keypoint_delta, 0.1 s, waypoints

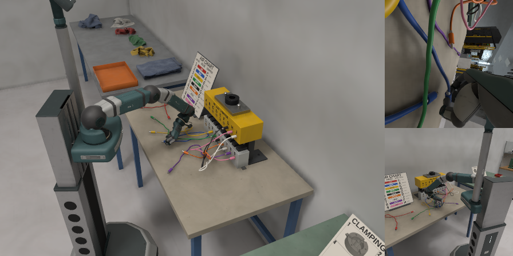R -178 1213 1642, -75 66 -2, 2 0 -100, 2, tips 18 34 106, 19 59 108, 6 43 68. Base. Camera 2060, -1 56 83, 100 1 0

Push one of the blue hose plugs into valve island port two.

R500478501500499494500499503t500509496i502489494m500500497 B500500500
